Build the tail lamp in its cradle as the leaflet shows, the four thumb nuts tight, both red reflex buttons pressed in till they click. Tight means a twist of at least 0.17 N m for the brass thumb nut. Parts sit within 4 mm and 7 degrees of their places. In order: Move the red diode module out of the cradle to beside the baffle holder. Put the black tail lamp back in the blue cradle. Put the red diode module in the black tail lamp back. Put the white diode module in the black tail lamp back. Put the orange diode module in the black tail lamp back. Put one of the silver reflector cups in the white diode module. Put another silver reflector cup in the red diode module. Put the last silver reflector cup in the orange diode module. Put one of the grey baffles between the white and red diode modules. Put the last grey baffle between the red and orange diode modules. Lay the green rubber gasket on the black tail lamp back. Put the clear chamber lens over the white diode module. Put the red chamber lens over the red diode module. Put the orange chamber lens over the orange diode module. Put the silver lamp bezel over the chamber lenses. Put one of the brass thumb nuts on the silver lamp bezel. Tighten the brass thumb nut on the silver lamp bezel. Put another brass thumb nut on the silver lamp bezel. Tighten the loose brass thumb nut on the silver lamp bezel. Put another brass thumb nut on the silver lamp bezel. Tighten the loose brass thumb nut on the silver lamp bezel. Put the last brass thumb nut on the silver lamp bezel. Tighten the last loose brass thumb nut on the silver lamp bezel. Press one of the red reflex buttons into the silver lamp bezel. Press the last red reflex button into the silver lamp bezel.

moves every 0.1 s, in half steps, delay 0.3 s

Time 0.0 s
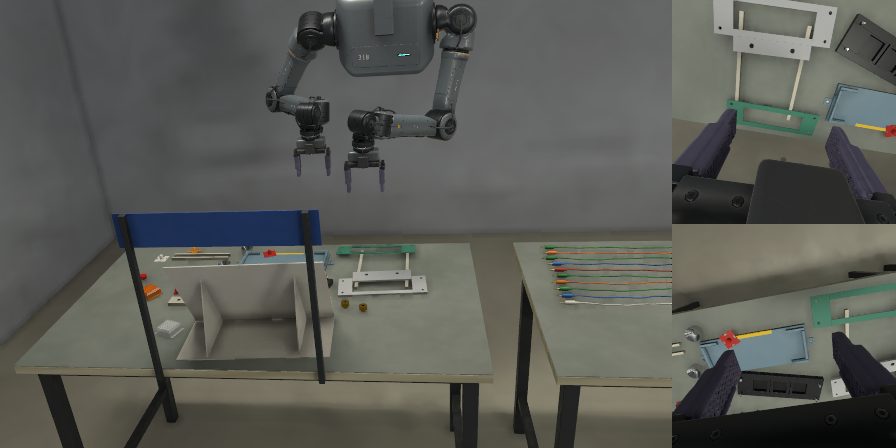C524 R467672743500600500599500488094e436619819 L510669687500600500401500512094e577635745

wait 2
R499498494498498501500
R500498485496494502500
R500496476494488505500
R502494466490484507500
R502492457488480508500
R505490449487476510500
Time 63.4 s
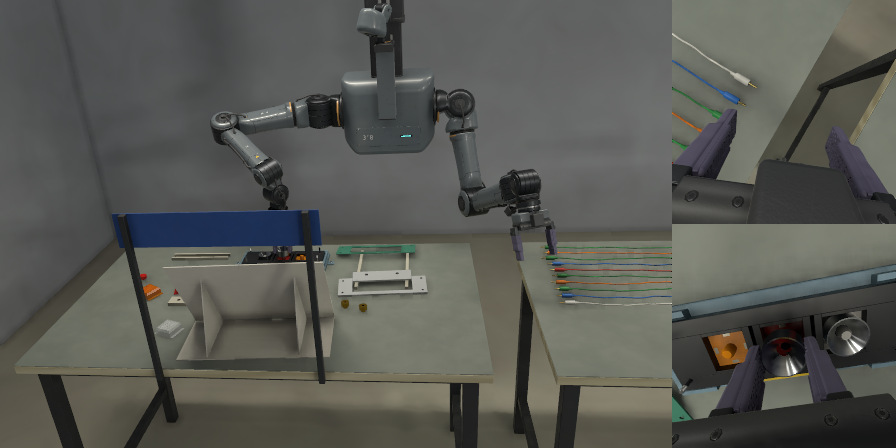C524 R436730713500600500401500511042e392630762 L629707631510591459403500477094e605702730

R500510500
R500510500
R500510500
R500508500
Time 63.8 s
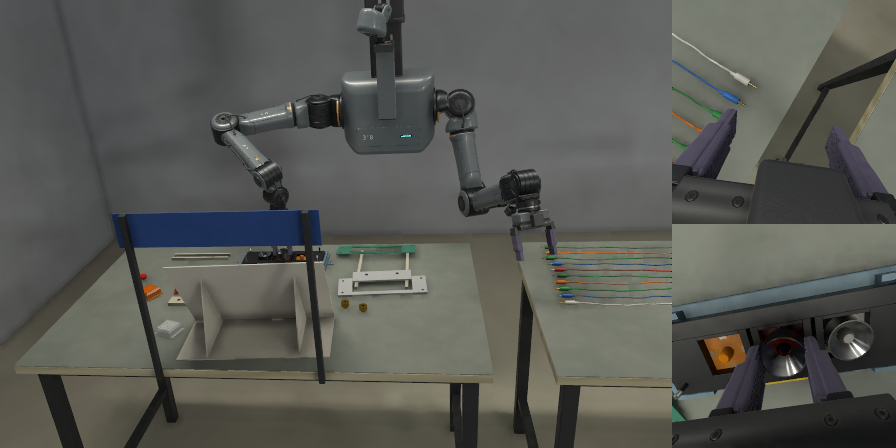C524 R436732713500600501401500511042e392630761 L629707631510591459403500477094e605702730

R500506500500500500514
R500504500500500500508
hold
hold
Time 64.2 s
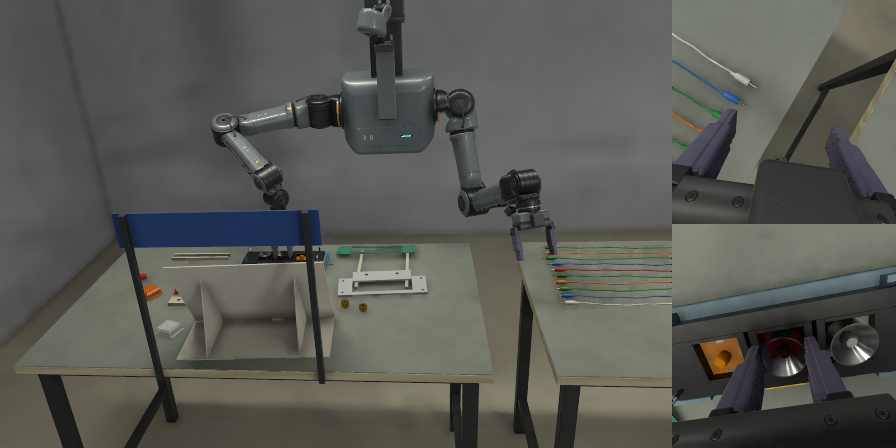C524 R436734713500600500401500511042e392631761 L629707631510591459403500477094e605702730

hold
hold
hold
hold
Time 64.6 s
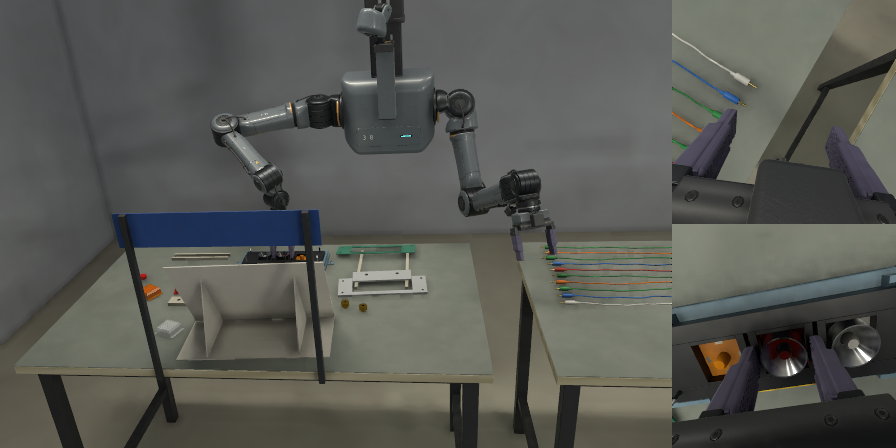C524 R436734713500600500401500511050e392631760 L629707631510591459403500477094e605702730

R500488500e500492500
R499472498e496484506
R490450489
R475438479500500500516
R447456452
R425484429
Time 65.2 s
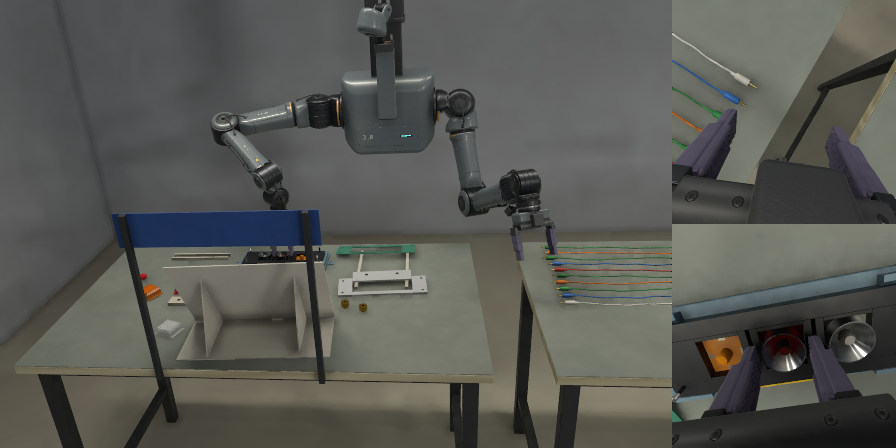C524 R435730712500600500401500511050e392628762 L629707631510591459403500477094e605701730

R416496420
R414498419
R413500422
R413502422e516492444
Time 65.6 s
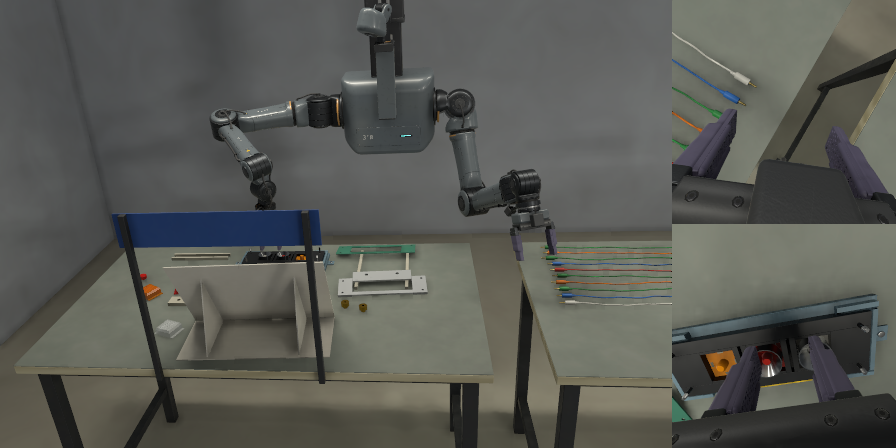C524 R422722701500600500401500511051e392626760 L629707631510591459403500477094e605701730

R414500421
R416502420
R428516435
R445528448
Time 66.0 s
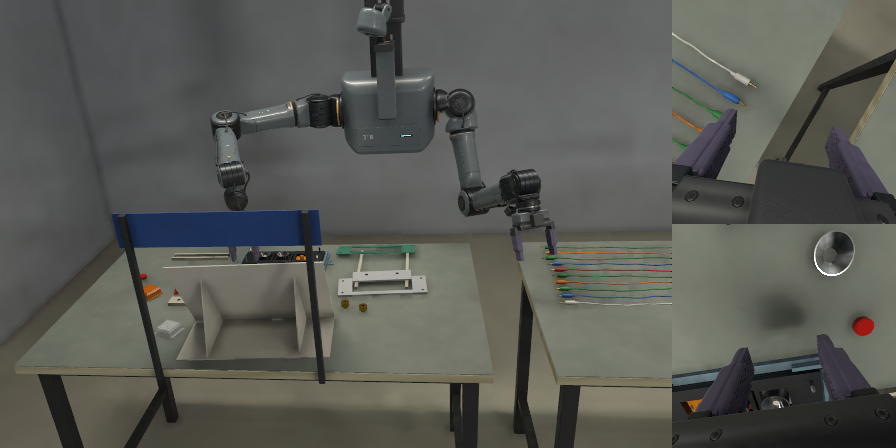C524 R403722683501600501401501511066e396625748 L629707631510591459403500477094e605701730

R469532472
R491530491
R498520501
hold
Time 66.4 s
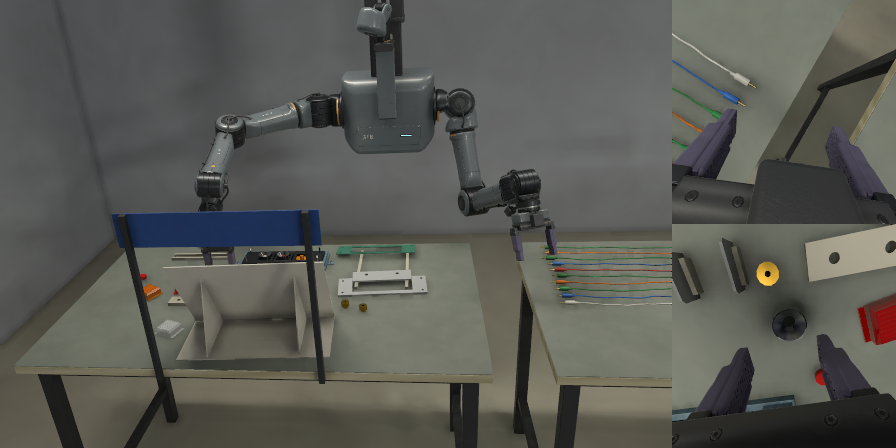C524 R389726670501600501401501511066e402629735 L629707631510591459403500477094e605701730

hold
hold
R501510502500502500490
R501522502
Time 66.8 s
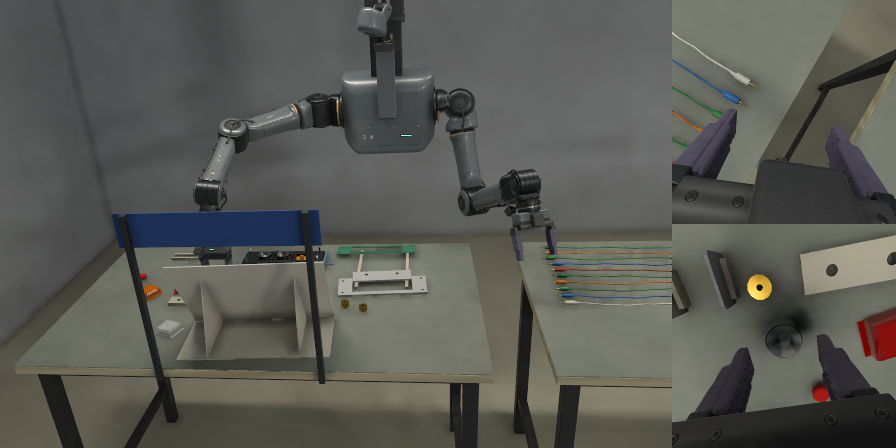C524 R388729669500600500401500511066e402630735 L629707631510591459403500477094e605701730

R501534502
R502540499
R500532500
R500520500
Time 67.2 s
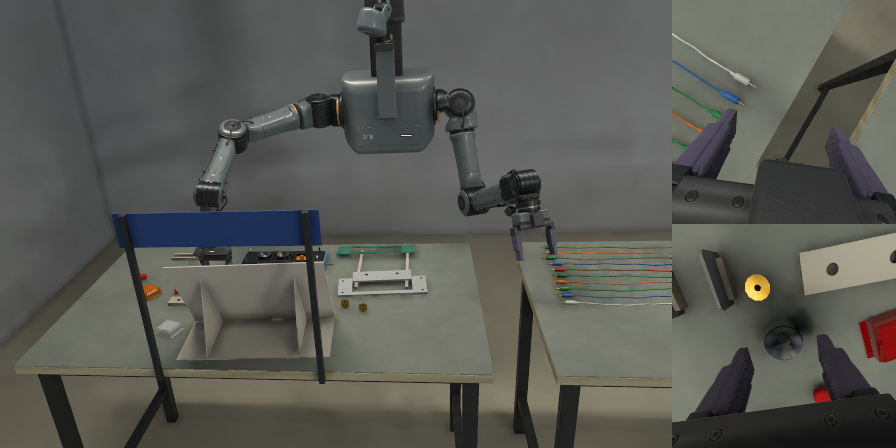C524 R388733670500600500401500512066e403632734 L629707631510591459403500477094e605701730

R498510501
hold
hold
R502500499500498500478
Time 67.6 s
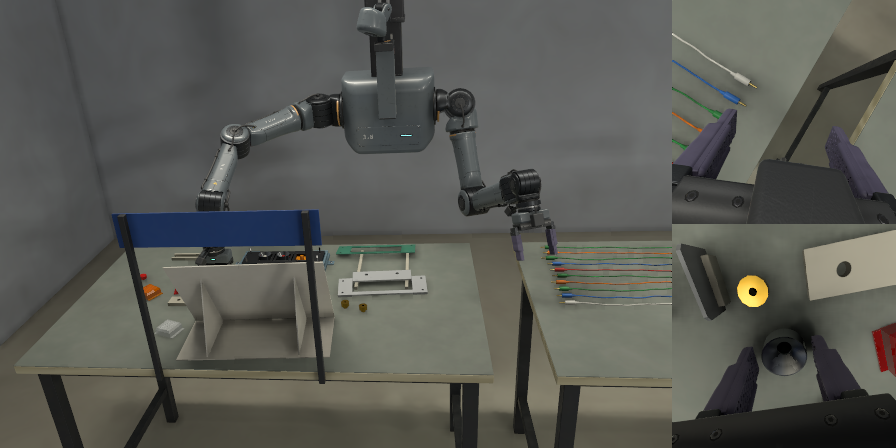C524 R388739670500600501401500512056e404635733 L629707631510591459403500477094e605701730

hold
hold
hold
hold
hold
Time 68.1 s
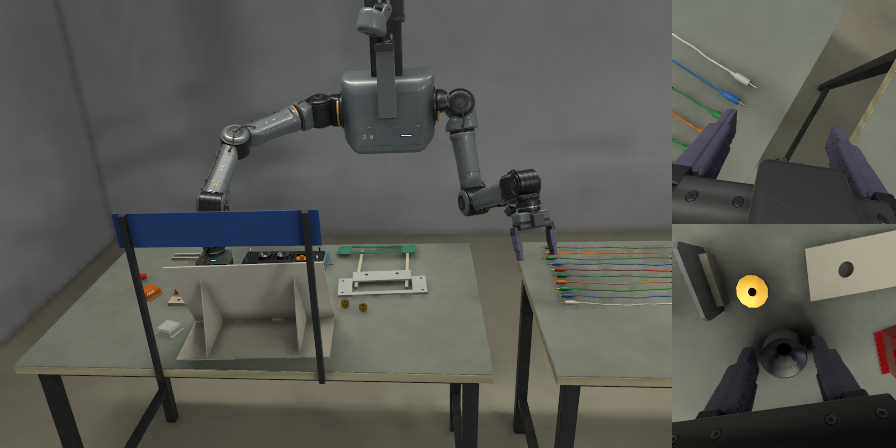C524 R388739670500600500401500511056e404635733 L629707631510591459403500477094e605701730

hold
hold
R500486500
R500468500
R504440503
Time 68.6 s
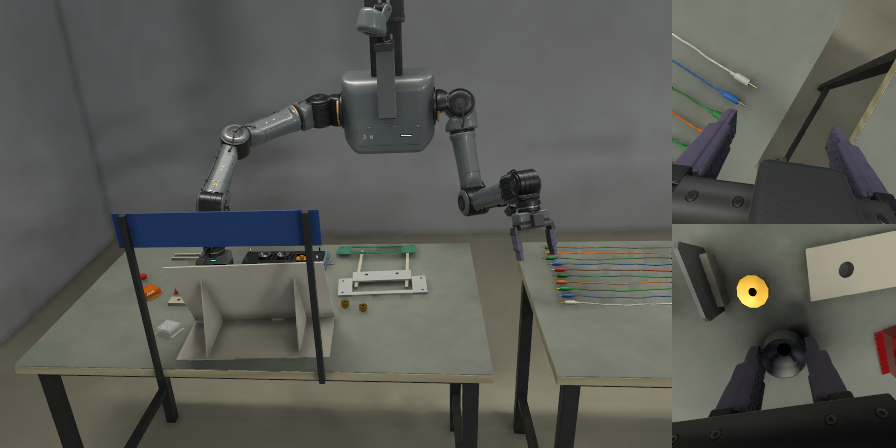C524 R388739670500600500401500511042e404635733 L629707631510591459403500477094e605701730

R514420511
R545426530
R576448549
R595472562
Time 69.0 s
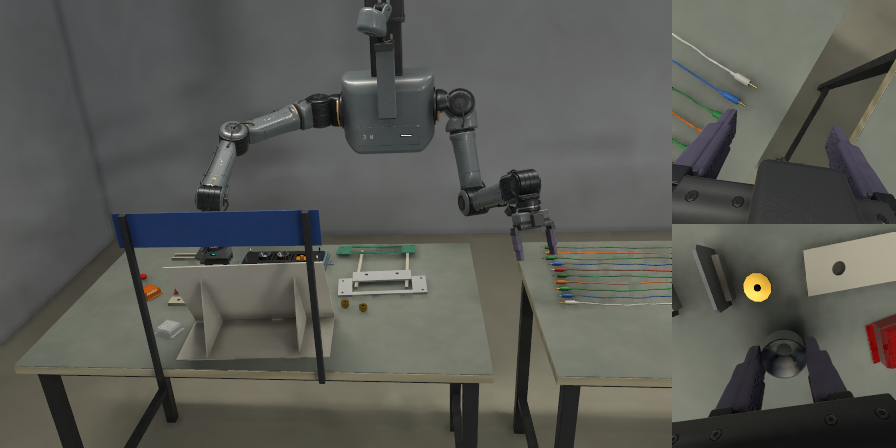C524 R389729670500600500401500511042e401628737 L629707631510591459403500477094e605701730

R602492567e480492547
R605500568
R605502568
R605504570
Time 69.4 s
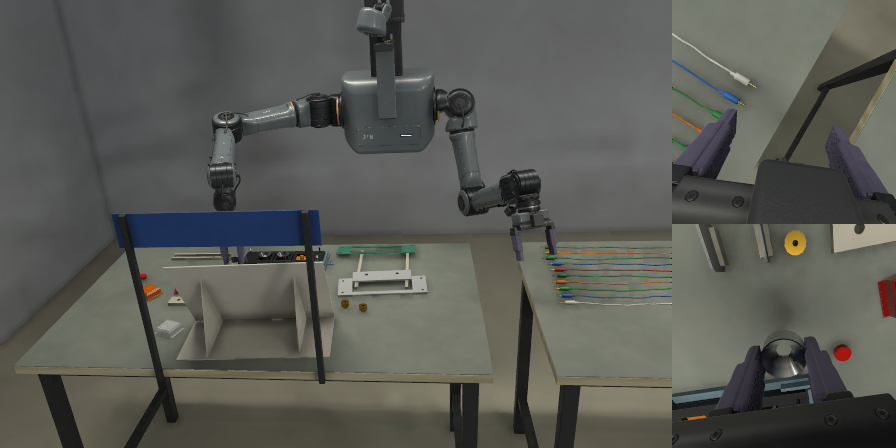C524 R406719681500600500401500511042e395625750 L629707631510591459403500477094e605701730

R605502570
R605500568
R601504565e506502480
R583522554
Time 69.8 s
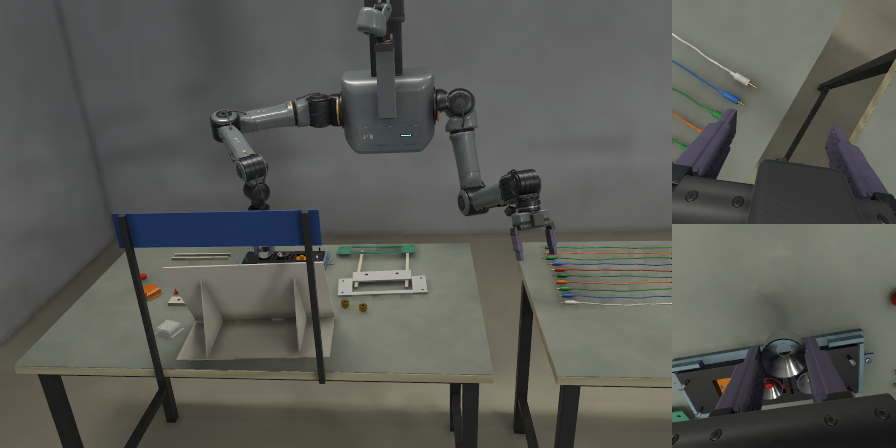C524 R429719696500600500401500511042e394626754 L629707631510591459403500477094e605701730

R561540540
R534542522
R511534506
R500518500
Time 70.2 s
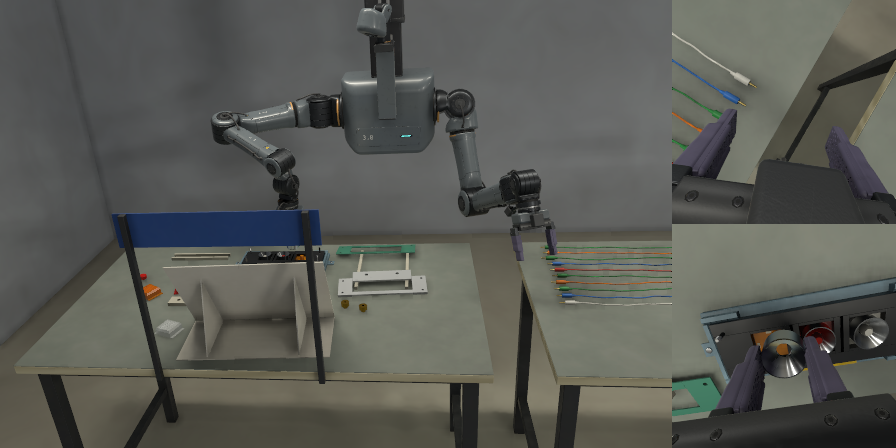C524 R449723709500600500401500511042e395628749 L629707631510591459403500477094e605702730

hold
hold
R500500500
hold
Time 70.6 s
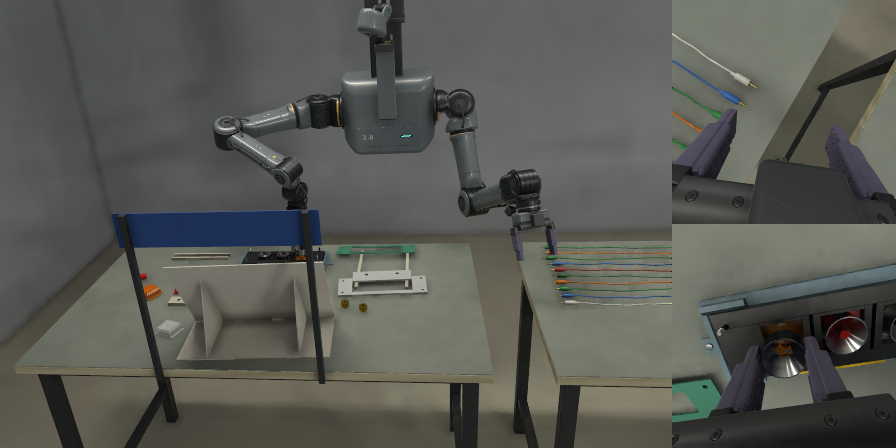C524 R452729711500600500401500511042e396630747 L629707631510591459403500477094e605702730

R500504500
R500506500
R500508500
R500510500
R500510500
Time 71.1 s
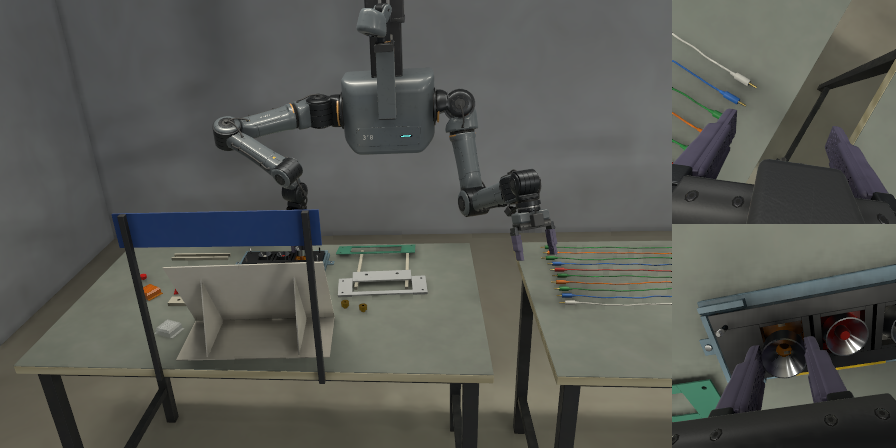C524 R452729711500600500401500511042e396631747 L629707631510591459403500477094e605702730

R500510500
R499510498
R499510498
R500508500
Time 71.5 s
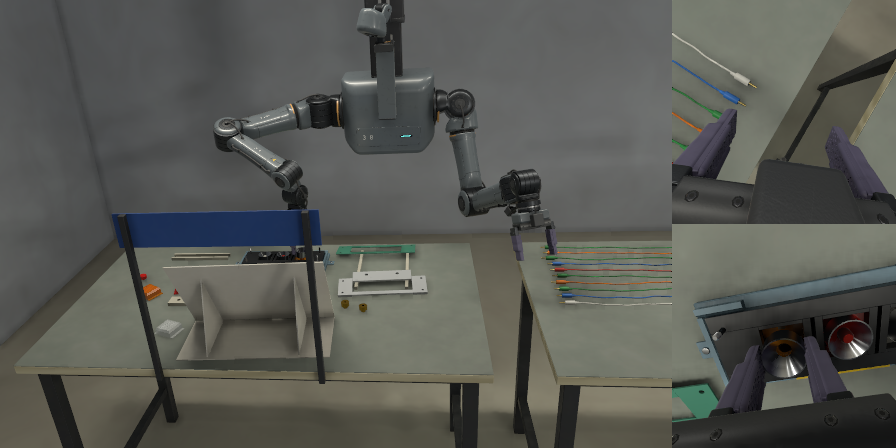C524 R452732711500600501401500511042e396632747 L629707631510591459403500477094e605702730

R501508502
R500510500
R500508500500500500514
R500504500500500500508
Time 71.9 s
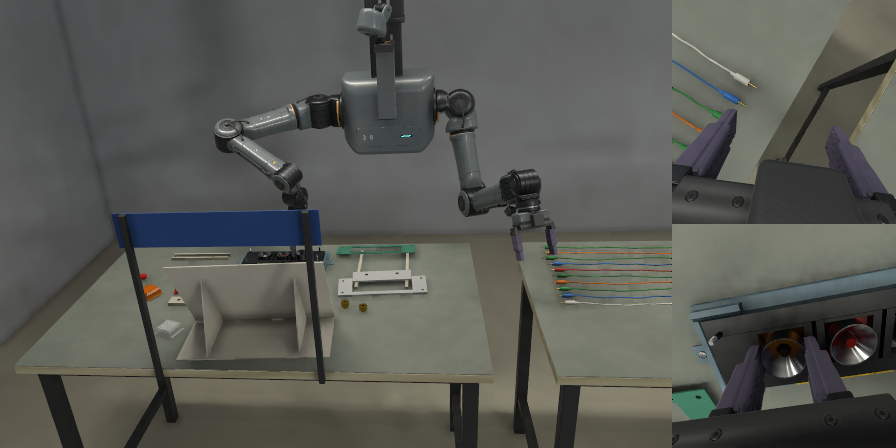C524 R452733710500600500401500511042e397632746 L629707631510591459403500477094e605702730

hold
hold
hold
hold
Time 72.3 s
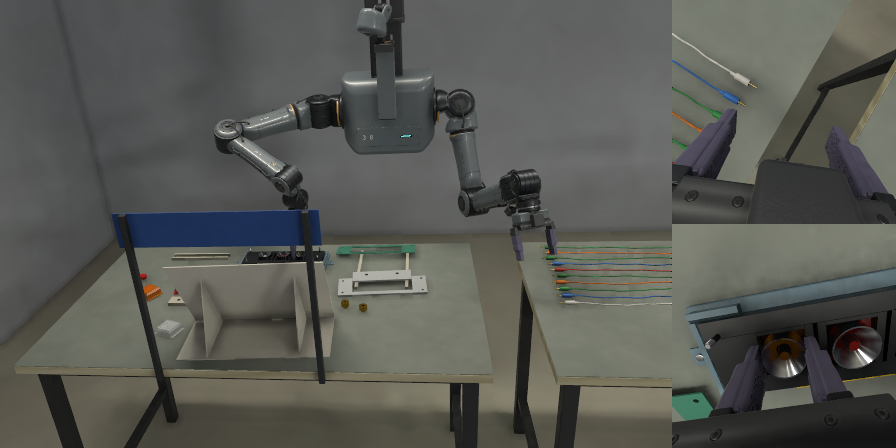C524 R452735710500600500401500511045e397633746 L629707631510591459403500477094e605702730

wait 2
R500486500
R497470499
R489450490
R477438473
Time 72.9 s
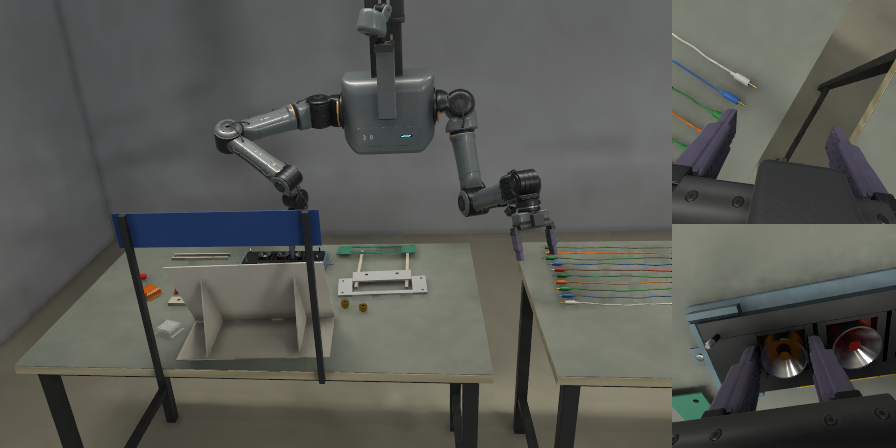C524 R452733710500600500401500511050e397633746 L629707631510591459403500477094e605702730

R452456445e496476506
R431484419e503482492
R423496410e507490481
R422500408e511494475
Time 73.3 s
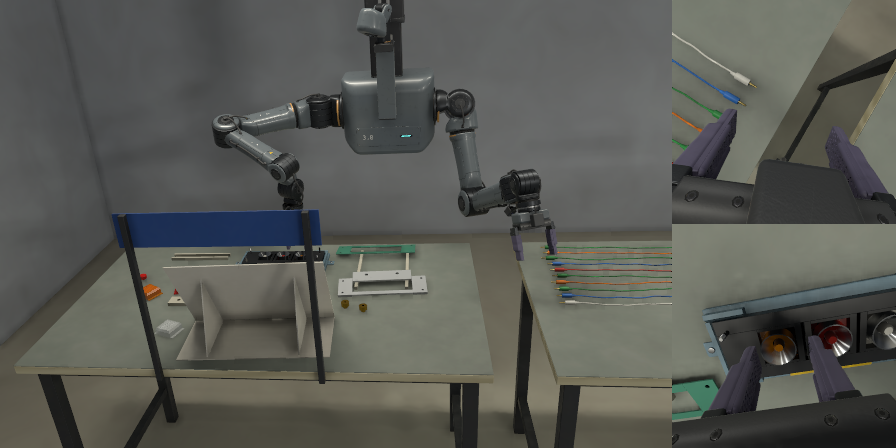C524 R446723704500600500401500511050e395628749 L629707631510591459403500477094e605702730

R423500410
R423500410
R423502410
R423500410498502501500
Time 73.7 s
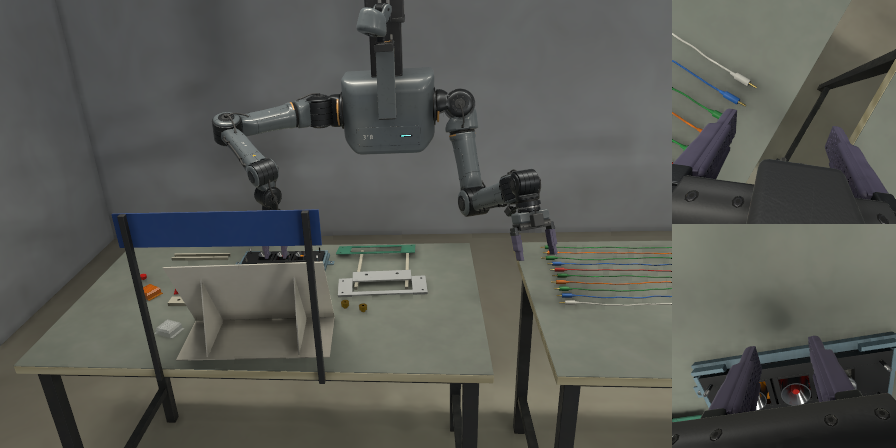C524 R429722684501600501401501511050e398626744 L629707631510591459403500477094e605701730

R421500411
R422500413
R431502418
R443504430e567504422
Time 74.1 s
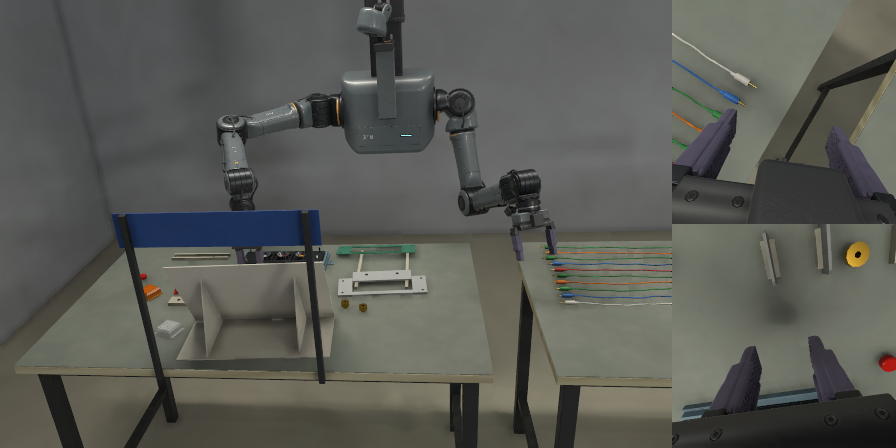C524 R411722664501600500401501512050e404627732 L629707631510591459403500477094e605701730

R464512455
R482518480
hold
R498506501
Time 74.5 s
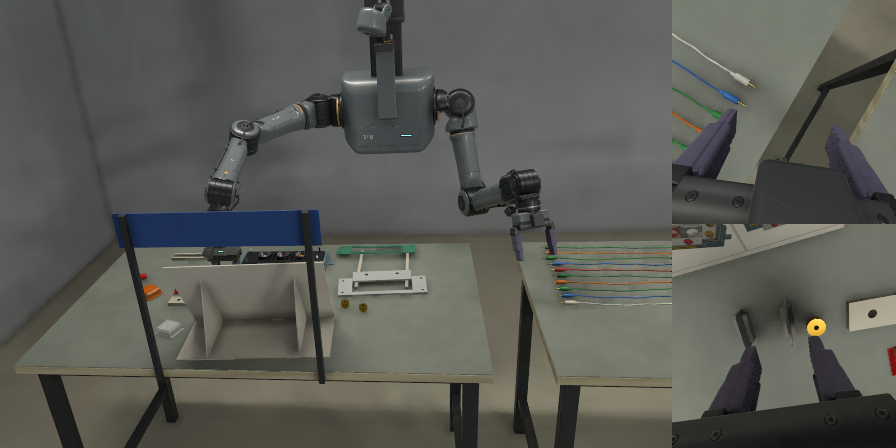C524 R399723649501600500401501512050e417628716 L629707630510591459403500477094e605701730

hold
hold
hold
hold
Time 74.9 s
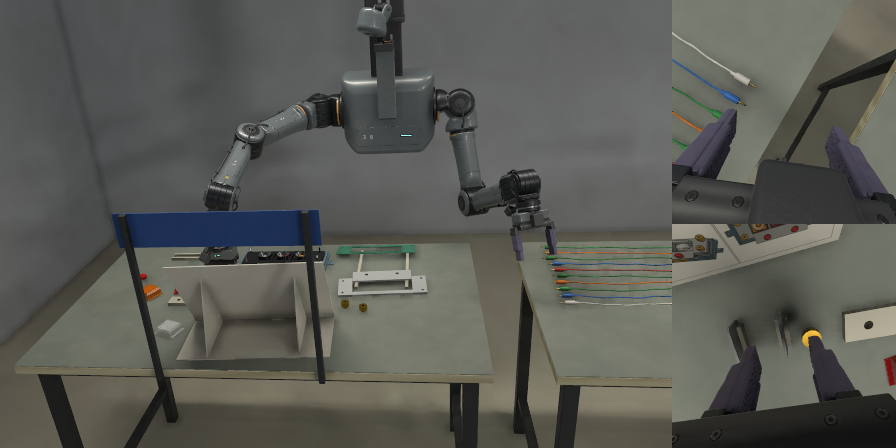C524 R398725649501600500401500512050e419630715 L629707631510591459403500477094e605701730

R501512502500500500468
R503524501
R503536501
R500542500
R500534500
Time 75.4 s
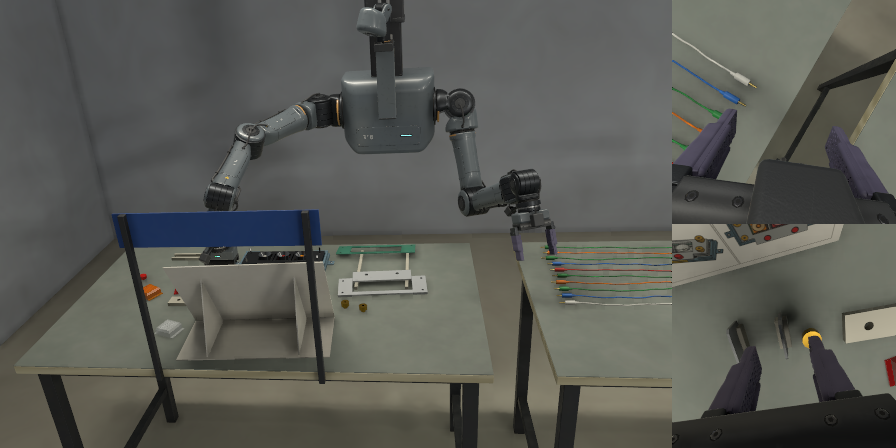C524 R398727649500600500401500512050e419631715 L629707630510591459403500477094e605701730

R500520500
R500508500
R500504500
hold
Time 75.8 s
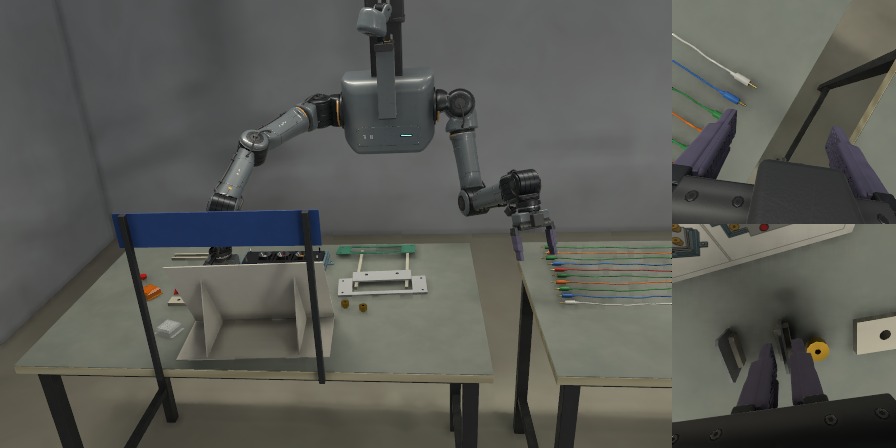C524 R398735649501600500401500512018e422636714 L629707631510591459403500477094e605701730

R500500500500500500482
hold
hold
hold
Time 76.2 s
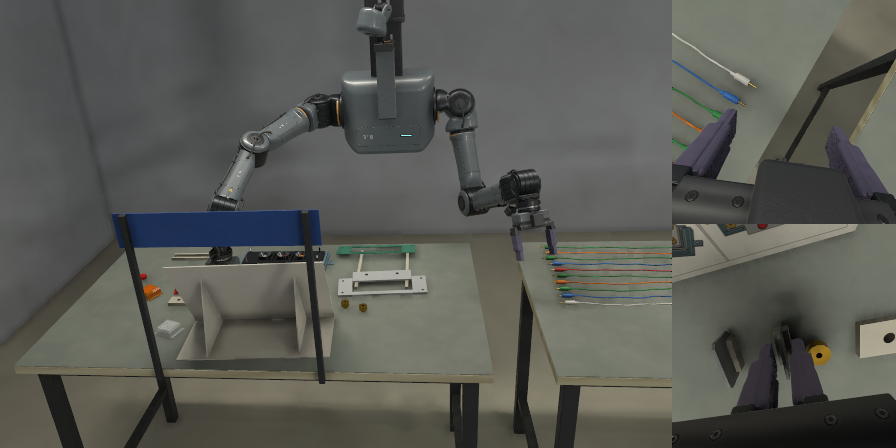C524 R398735649500600500401500512018e422636714 L629707631510591459403500477094e605701730

hold
hold
hold
hold
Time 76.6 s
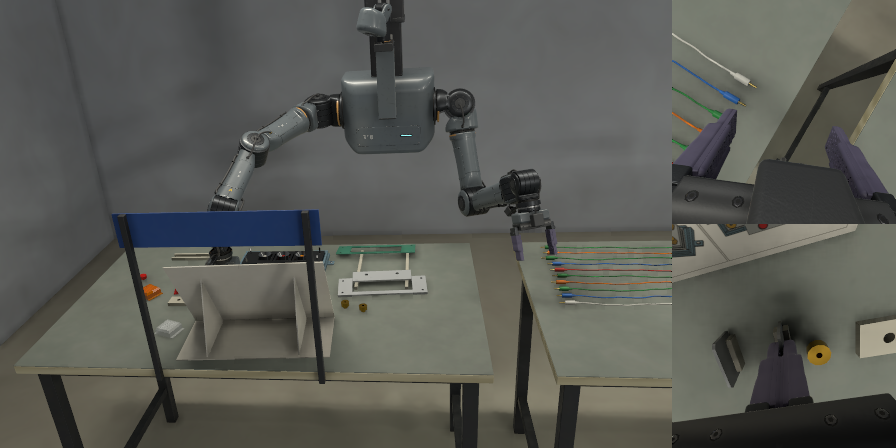C524 R398735649500600500401500512003e422636714 L629707631510591459403500477094e605701730

R500488500
R500470500
R502444504
R507426514
R518428543
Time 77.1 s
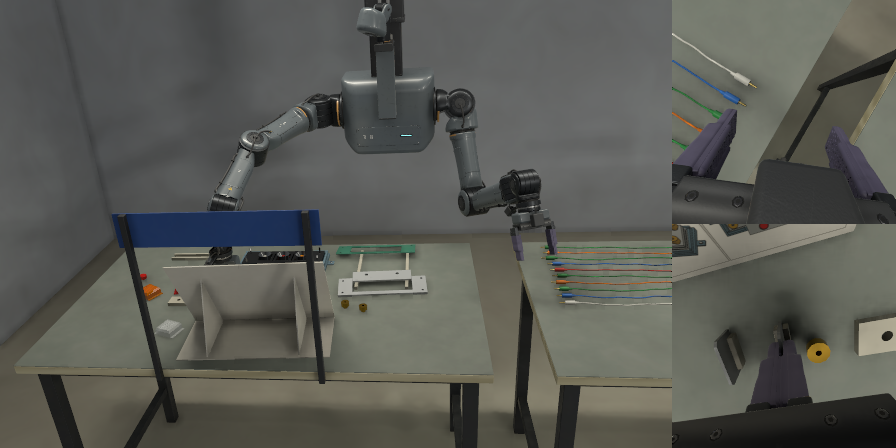C524 R398732649500600500401500512002e420634714 L629707631510591459403500477094e605701730

R531442572
R540466594
R546488604
R550500607
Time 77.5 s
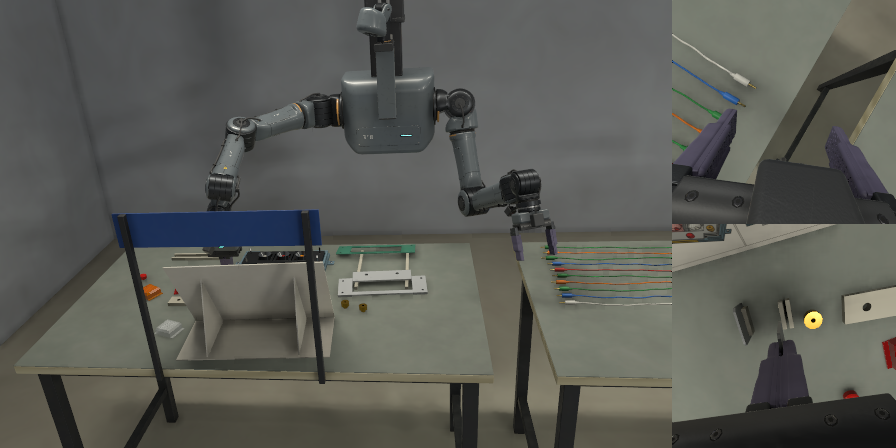C524 R402717658500600500401500512002e407624728 L629707630510591459403500477094e604701730

R551502609
R549502610
R549502610
R549504610
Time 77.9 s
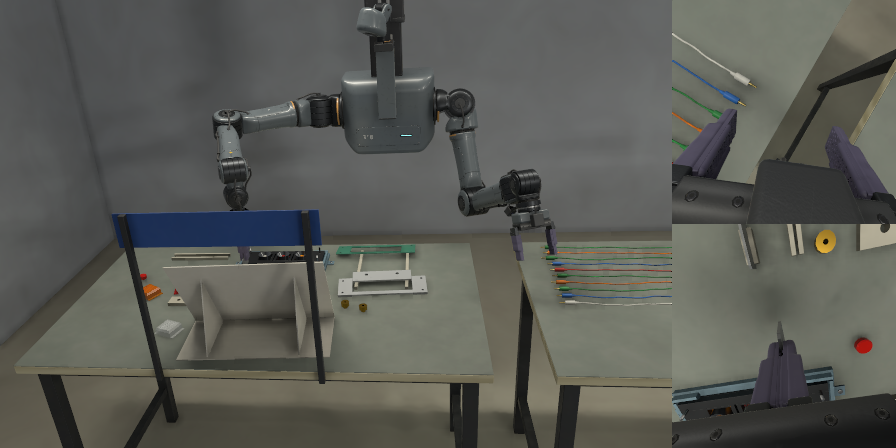C524 R413716681500600499401500512002e395623749 L629707631510591459403500477094e605701730

R548506608
R538526586
R527548558
R514548531
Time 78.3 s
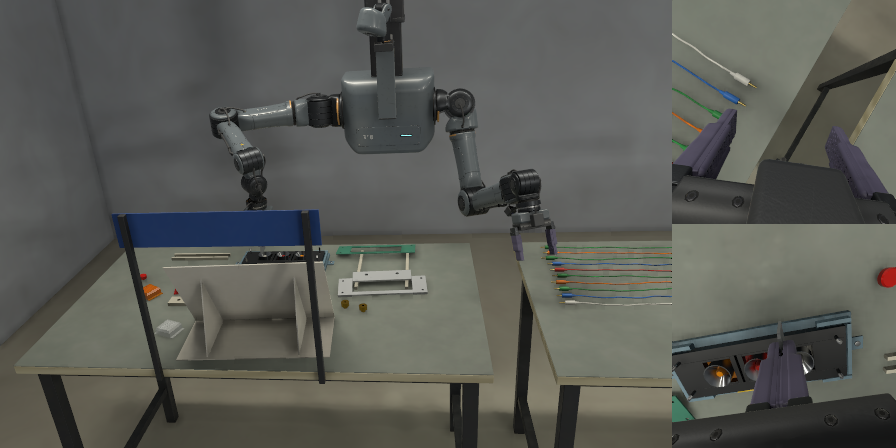C524 R424716705500600499401500512002e391625766 L629707631510591459403500477094e605701730

R505536511
R501520502
hold
hold
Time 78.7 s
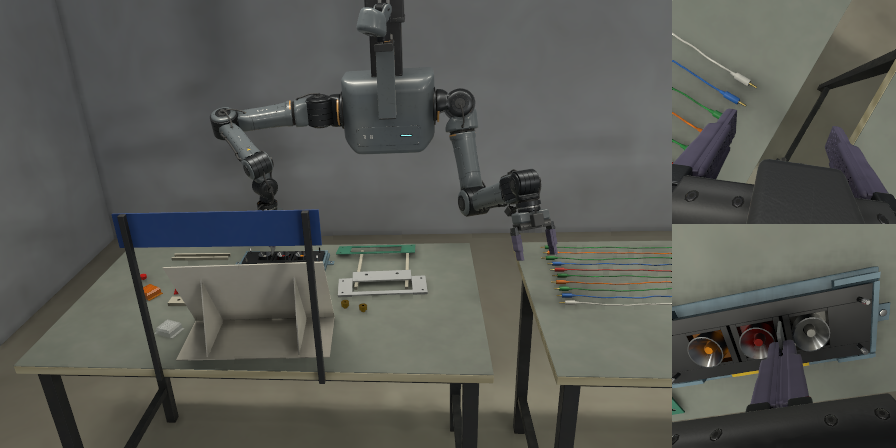C524 R428725714500600500401500512002e390627769 L629707631510591459403500477094e605701730

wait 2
R500504500
R500508500
R500512500
R500512500
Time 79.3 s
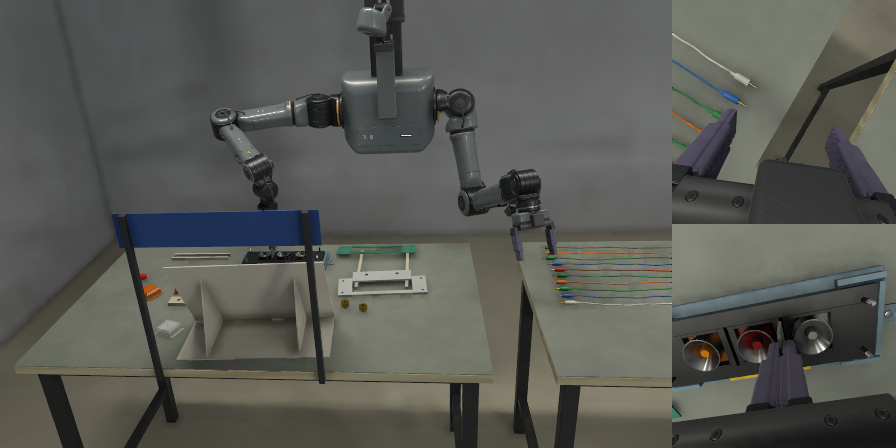C524 R428726714500600500401500512002e390628769 L629707631510591459403500477094e605701730

R500510500
R498510501
R500510500
R500510500
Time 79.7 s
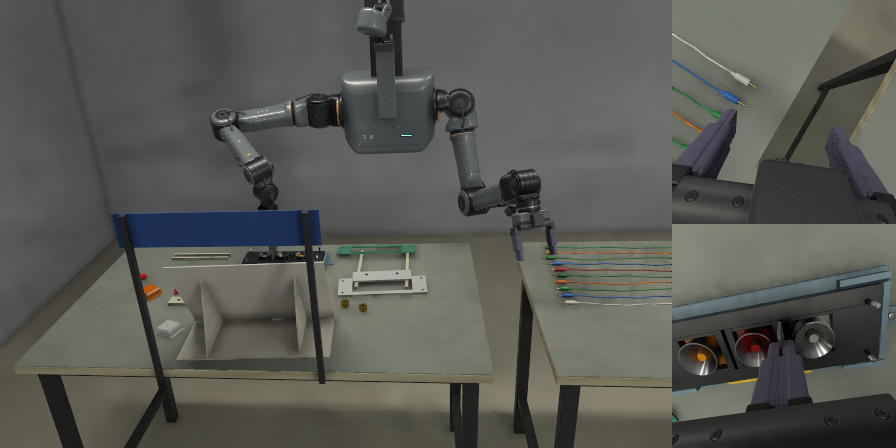C524 R428729714500600500401500512002e391628768 L629707631510591459403500477094e605701730

R500508500
R500506500500500500515
R500504500500500500509
hold
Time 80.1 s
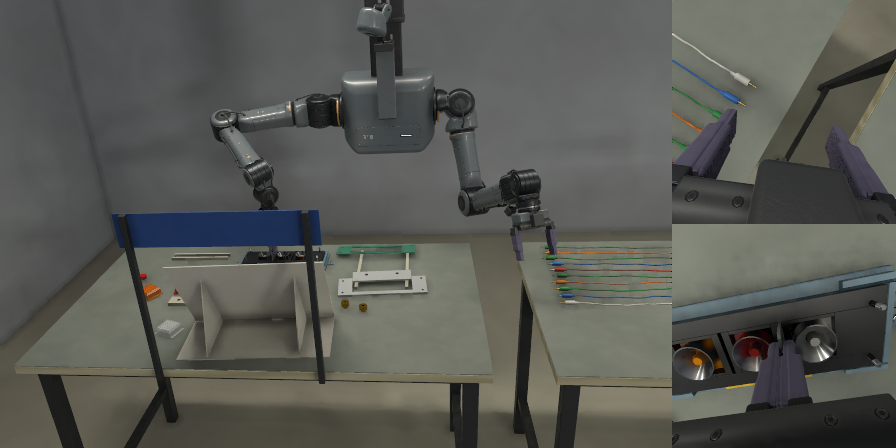C524 R427731714500600500401500512002e391629768 L629707631510591459403500477094e605701730

hold
hold
hold
hold
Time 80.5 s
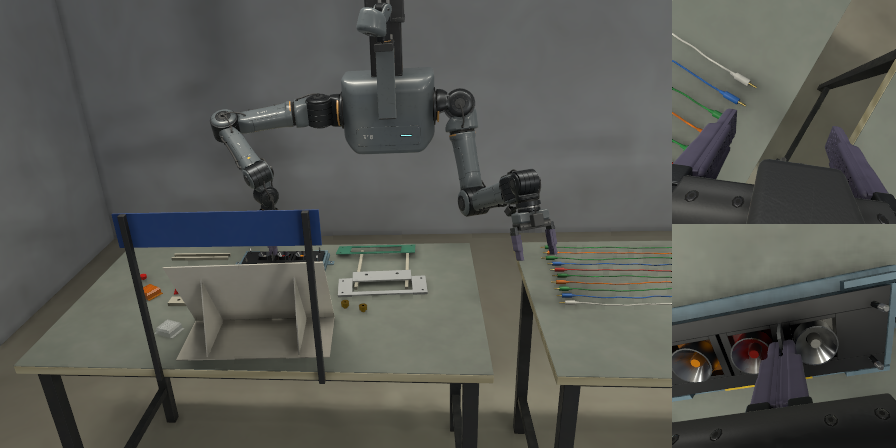C524 R428731714500600500401500512011e391629768 L629707631510591459403500477094e605701730

hold
hold
R500486500
R498472496
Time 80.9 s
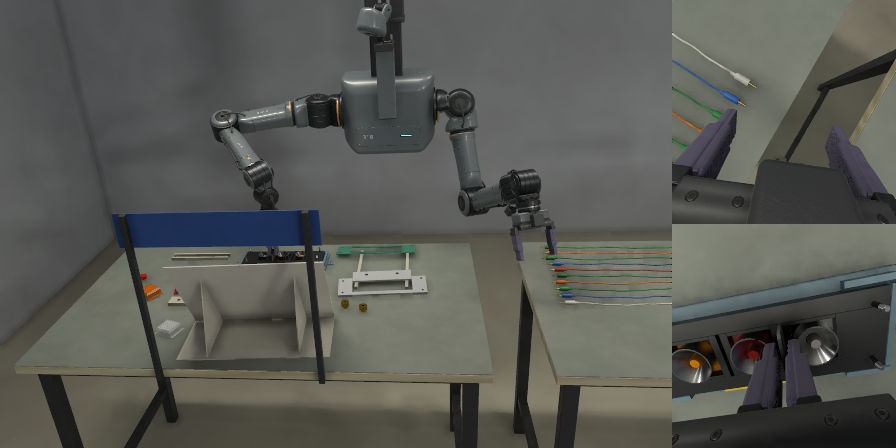C524 R427732714500600500401500512011e391629768 L629707631510591459403500477094e605701730

R495460480
R491456458500500500539
R484470424e508486446
R479490397e517486417
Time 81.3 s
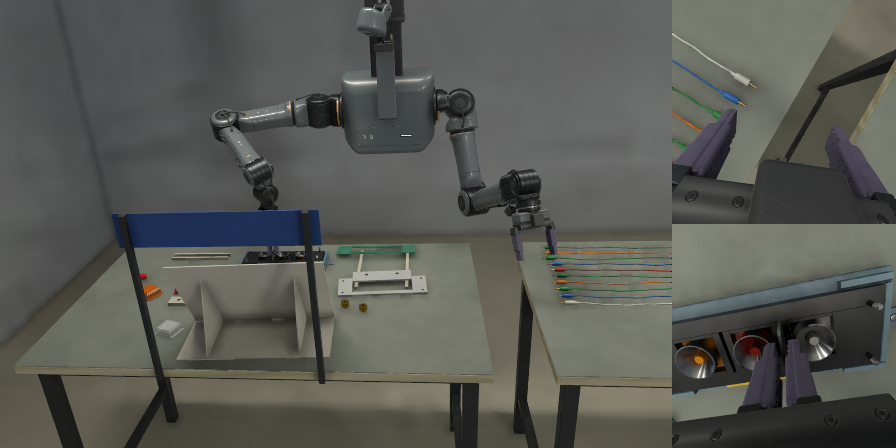C524 R427727713500600500401500512011e391628768 L629707631510591459403500477094e605701730

R475498386
R477500385
R478500387
R475500386
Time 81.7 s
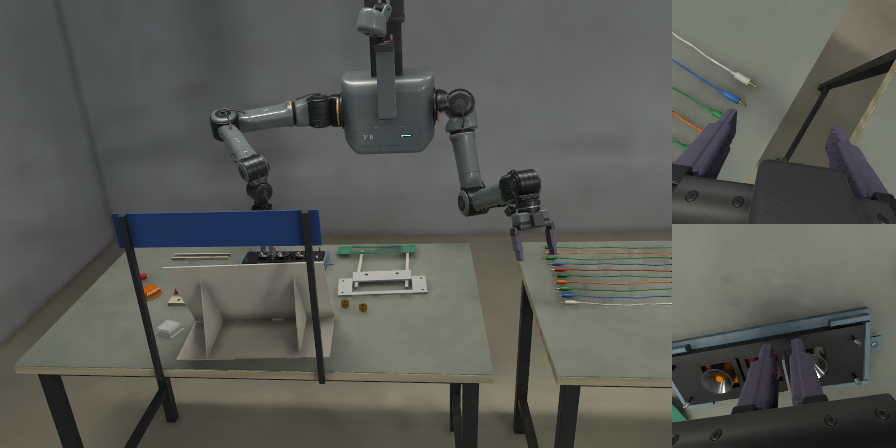C524 R423722695501600500401501512032e394626753 L629707631510591459403500477094e605702730

R475500386
R476500388
R479502399e567502416
R482504418
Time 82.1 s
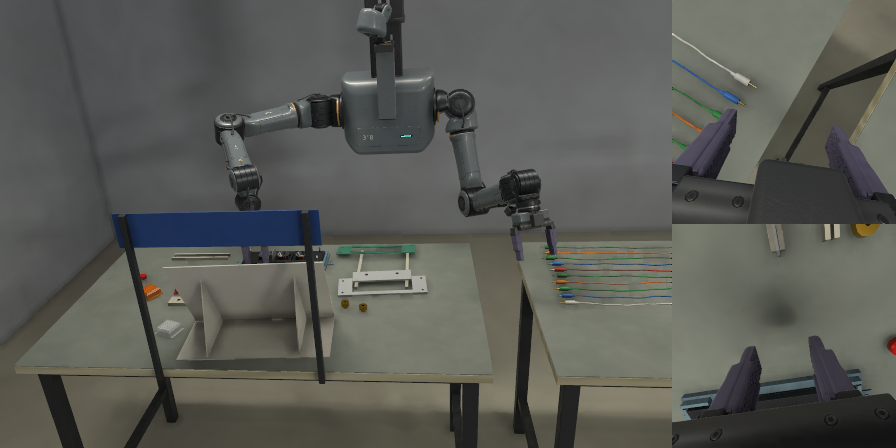C524 R418722669501600500401501512050e404626733 L629707631510591459403500477094e605702730

R487512449
R493522479
hold
R497504499
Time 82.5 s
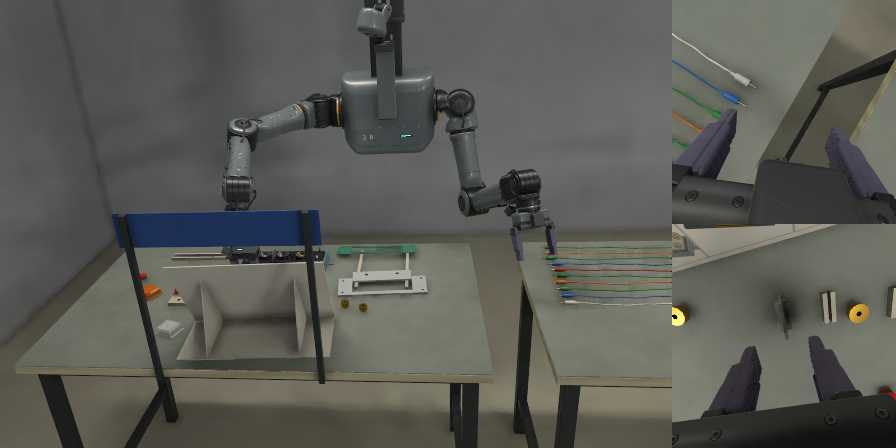C524 R413723649501600500401501512050e417628717 L629707630510591459403500477094e605701730

hold
hold
R501512502501500502468
R501524502
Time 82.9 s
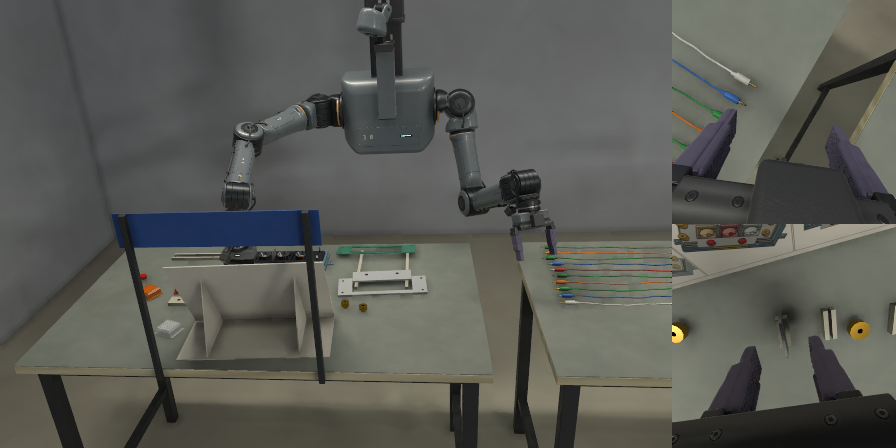C524 R413725647501600500401501512050e418629716 L629707631510591459403500477094e605701730

R503536501
R500540500
R500534500
R500522500
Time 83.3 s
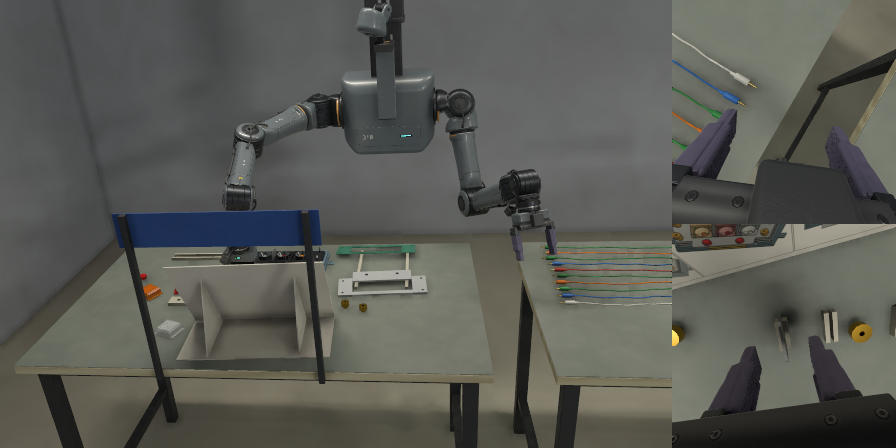C524 R413729647500600500401500512041e420632715 L629707631510591459403500477094e605701730

R500510500
hold
R500500500500500500482
R500500500
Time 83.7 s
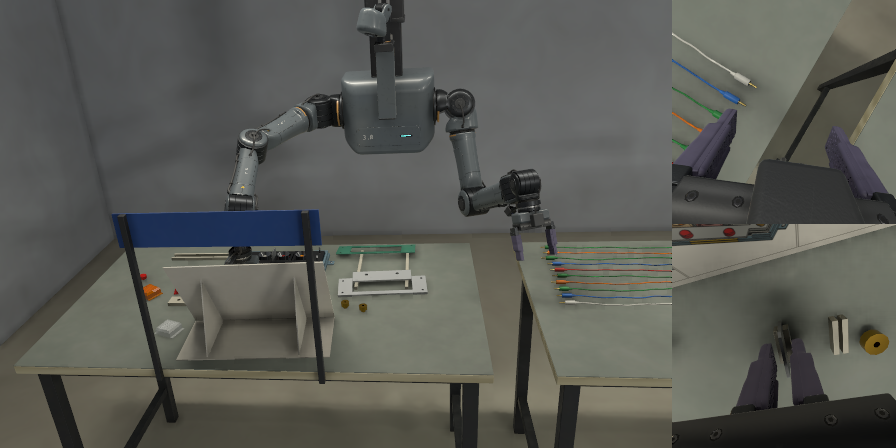C524 R413735648500600500401500512018e421635714 L629707631510591459403500477094e605701730

hold
hold
hold
hold
hold
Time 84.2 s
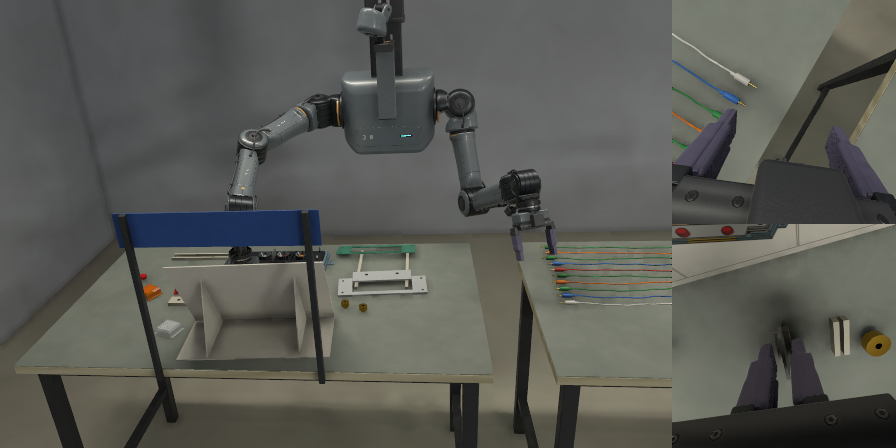C524 R413736648500600500401500512012e421635714 L629707631510591459403500477094e605701730

hold
R500486500
R500470500
R502444504
R507424514
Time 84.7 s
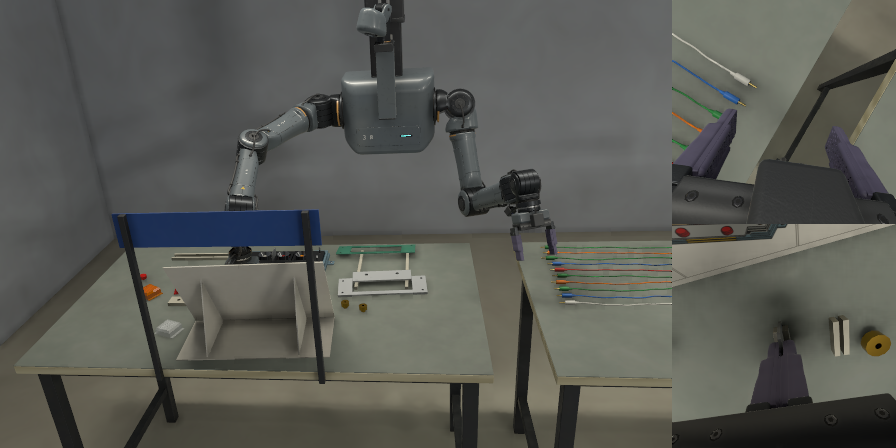C524 R413735648500600500401500512002e421634714 L629707631510591459403500477094e605701730

R520426543
R535442574e436454567
R546468598e440460574
R551492609
